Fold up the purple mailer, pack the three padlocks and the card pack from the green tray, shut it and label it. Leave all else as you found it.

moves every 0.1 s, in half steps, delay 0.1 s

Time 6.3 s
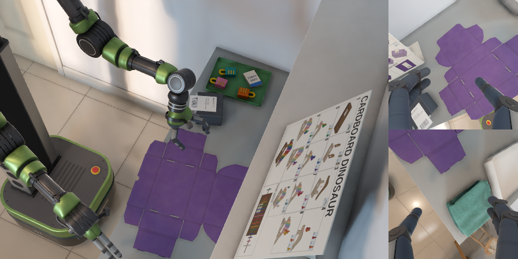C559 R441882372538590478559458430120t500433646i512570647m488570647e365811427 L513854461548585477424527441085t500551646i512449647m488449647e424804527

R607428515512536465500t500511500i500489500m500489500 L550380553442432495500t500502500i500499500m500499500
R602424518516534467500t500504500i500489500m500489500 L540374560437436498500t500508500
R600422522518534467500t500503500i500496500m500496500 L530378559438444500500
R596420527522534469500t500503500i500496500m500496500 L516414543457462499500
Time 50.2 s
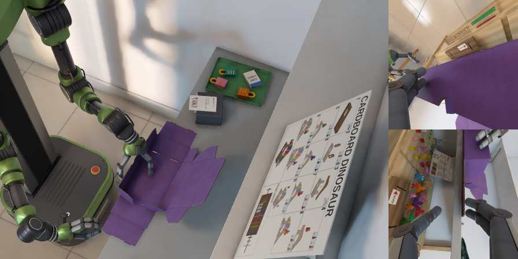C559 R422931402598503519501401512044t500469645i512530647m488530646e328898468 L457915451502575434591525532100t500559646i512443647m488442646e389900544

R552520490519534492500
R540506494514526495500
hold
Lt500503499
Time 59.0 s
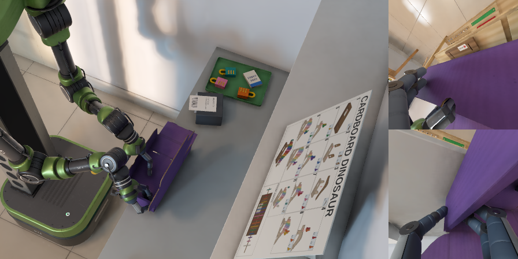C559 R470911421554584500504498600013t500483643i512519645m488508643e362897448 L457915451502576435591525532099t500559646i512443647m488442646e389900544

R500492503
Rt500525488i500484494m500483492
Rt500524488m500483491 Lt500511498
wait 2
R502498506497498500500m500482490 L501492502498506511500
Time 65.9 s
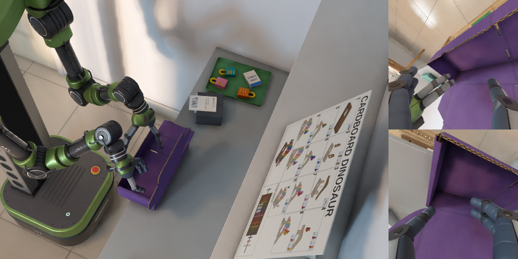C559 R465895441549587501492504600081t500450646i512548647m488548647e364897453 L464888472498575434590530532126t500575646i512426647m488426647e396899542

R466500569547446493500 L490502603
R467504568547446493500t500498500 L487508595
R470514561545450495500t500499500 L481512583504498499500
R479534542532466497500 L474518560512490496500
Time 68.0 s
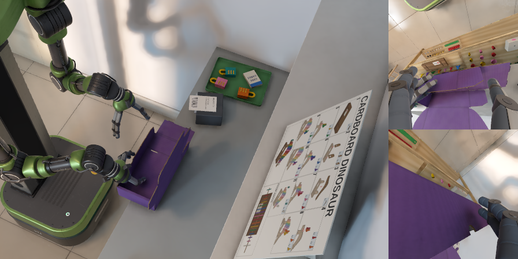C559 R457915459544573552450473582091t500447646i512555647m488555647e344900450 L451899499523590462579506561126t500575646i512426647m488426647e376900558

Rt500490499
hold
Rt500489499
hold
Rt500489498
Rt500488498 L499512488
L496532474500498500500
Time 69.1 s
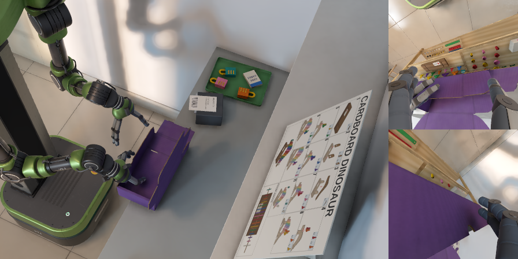C559 R457915459544573552450472582092t500446646i512555647m488555647e344900451 L450906493523590462578506562126t500575646i512426647m488426647e376900559

Rt500487498 L546500492495516513500
L553492492493520515500
Rt500486498 L551490486493522515500
L545490477492524516500
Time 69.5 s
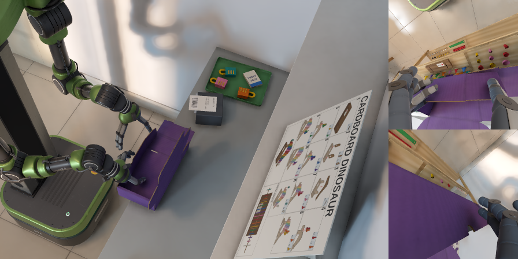C559 R457915459544573552450472582092t500446645i512555647m488555647e344900451 L455908489513590458582514555126t500575646i512426647m488426647e380900554

L536490472490528517500
Rt500486498 L530490466490530520500t500500499
L519490464490532520500
Rt500485498 L509488461488532521500
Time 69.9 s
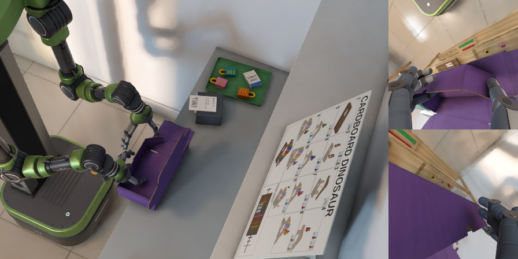C559 R457915459544573552450472582093t500445646i512555647m488555647e344900451 L462907485496588452588526540126t500575646i512426647m488426647e390900546

L499488464485536520500t500501500
L489490468484538522500
Rt500485497 L481492474484538522500
L471494477484532519500
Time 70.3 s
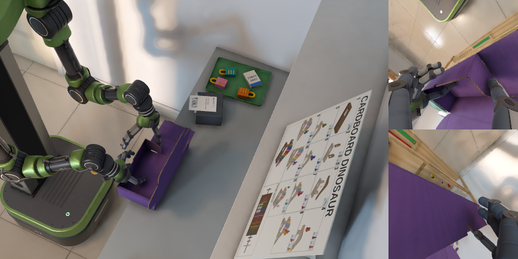C559 R457915459544573552450472582093t500445646i512555647m488555647e344900451 L461904478474582449590540517126t500576645i512426647m488426647e399898542

L463496480487524517500
Rt500484497 L460498485491516511500
L469502491494510509500t500498501
L481502494
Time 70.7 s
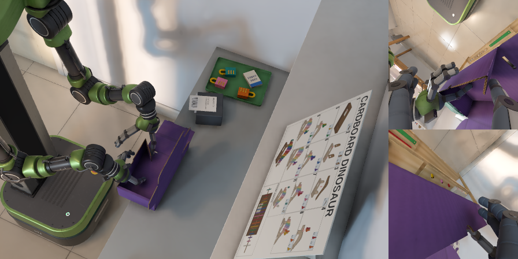C559 R457915459544573552450472582093t500445646i512555647m488555647e344900451 L455903475457574448587550499126t500576645i512426647m488426647e400898541

L507504503
L534504513
Rt500484497 L553504526
Rt500483497 L555504539500500500500t500499500
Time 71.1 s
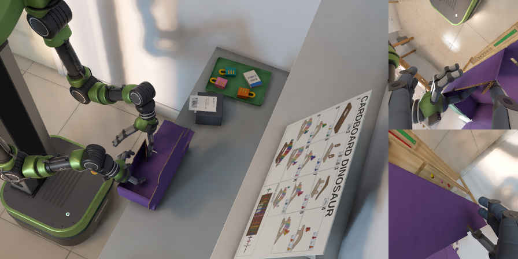C559 R457915460544573552450472582093t500445646i512555647m488555647e344900451 L456904476454572448586552496126t500575646i512426647m488426647e402898541

L544504545
Rt500483496 L529504541
L516504533t500501500
L510504527
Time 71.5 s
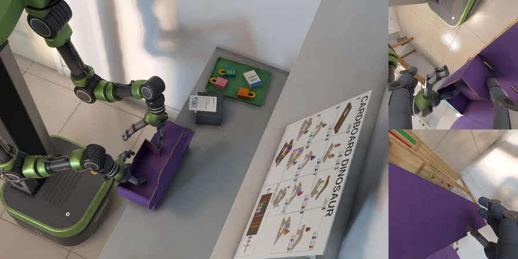C559 R457915460544573552450472582093t500445646i512555647m488555647e344900451 L463904483454572448586551496126t500574646i512426647m488426647e405897542

L505504528
Rt500483497 L503504528
L519498533501500502500
L555486542502502503500
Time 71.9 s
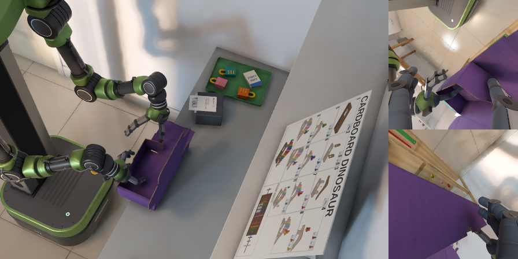C559 R457915460544573552450472582093t500444645i512555647m488555647e344900451 L464905488454572448586551496126t500575646i512426647m488426647e404897544

L587478543502504506500
L605478533503504508500
L613484513505504507500
L616488491505504504500
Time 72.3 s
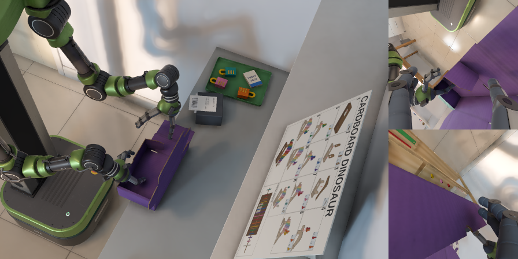C559 R457915460544573552450472582094t500444645i512555647m488555647e344900451 L476902496451571449584554495126t500575646i512426647m488426647e416894543

L613492473505506504500
L602496461
L570500443502502503500
L520504422
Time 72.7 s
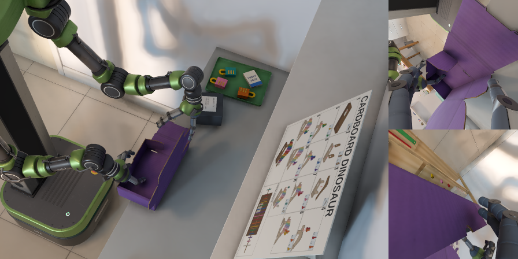C559 R457915460544573552450472582093t500444645i512555647m488555647e344900451 L497900493447570453582557493126t500575646i512426647m488426647e435883539

L479506429
L459504470499500498500
L452500512496500498500
L448498527493498500500
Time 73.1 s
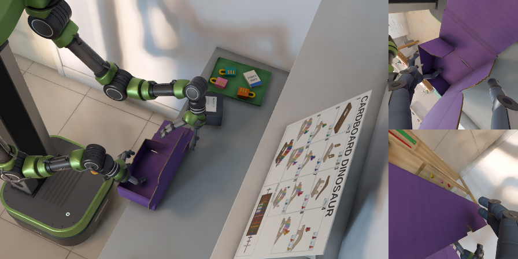C559 R457915460544573552450472582093t500445646i512555647m488555647e344900451 L497900482446570453581558493126t500575646i512426647m488426647e436881534

L445500522493498500500
Rt500482496 L442500512494500502500
L443502499494500502500t500499500
L443502486494500502500
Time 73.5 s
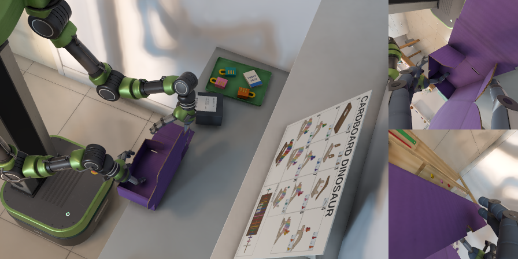C559 R457915460544573552450472582093t500445646i512555647m488555647e344900451 L487900487447568450582557492126t500576645i512426647m488426647e427888538

L447502474494500502500t500498501
L453502465t500497501
L460502455497500502500
L470502448498498504500t500497501
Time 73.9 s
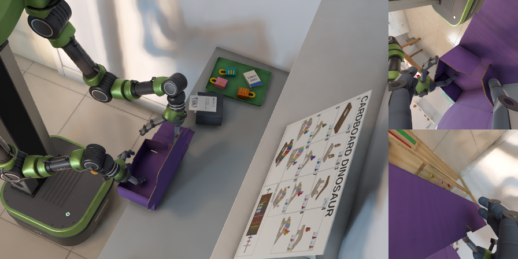C559 R457915460544573552450472582094t500444645i512555647m488555647e344900451 L477900483447566447581557490126t500577645i512426647m488426647e420891539

L481504442
L494504440t500498501
L502506442498500504500
L512506445
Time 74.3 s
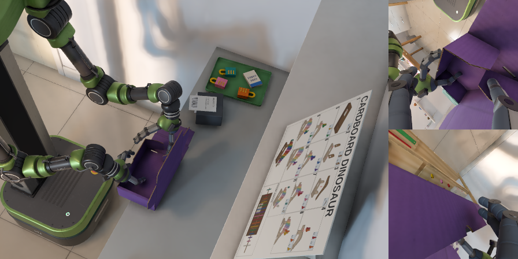C559 R457915460544573552450472582094t500444645i512555647m488555647e344900451 L473901472446565446581558490126t500574646i512426647m488426647e419891535

L514506458
Lt500501500
hold
hold
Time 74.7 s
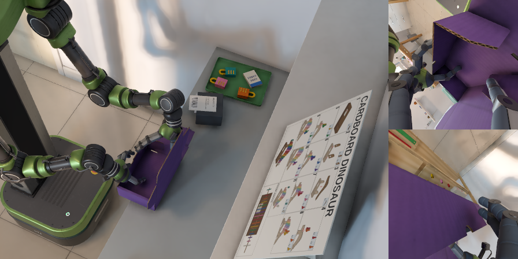C559 R457915460544573552450472582094t500444645i512555647m488555647e344900451 L475901466445564446580559490126t500573646i512426647m488426647e421890533

Lt500501499
Lt500502499
hold
Rt500482497 Lt500502499
hold
